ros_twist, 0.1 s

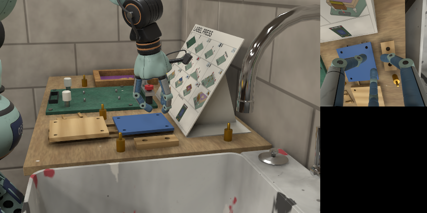R 461 -264 95, 18 11 -98, -62 -76 -20, 36, tips 0 -26 147, 22 13 147, -23 13 147. Base. Camera 266 -1184 391, 20 93 -30, 98 -21 1

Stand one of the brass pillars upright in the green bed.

twist: {linear: {x: 0.130, y: -0.222, z: -0.017}, angular: {x: 0.14, y: -0.15, z: 0.01}}
gripper: {position: 0.037}
thumb: {thumb_x: 0.000, thumb_y: 0.000, thumb_z: 0.000}
index: {index_x: 0.000, index_y: 0.000, index_z: 0.000}
middle: {middle_x: 0.000, middle_y: 0.000, middle_z: 0.000}
cmd_vel: {linear: {x: 0.000, y: 0.000}, angular: {z: 0.00}}
